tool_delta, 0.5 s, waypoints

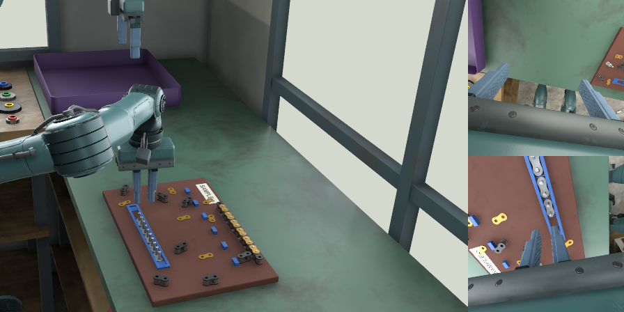R -140 667 1156, -1 100 0, -95 -1 -31, 17. L -224 460 1514, 0 100 0, 39 0 -92, 110. Base. Camera 727, 3 44 90, 100 -7 0

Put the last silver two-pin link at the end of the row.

R402458504500500526500 L500500500 B500500500
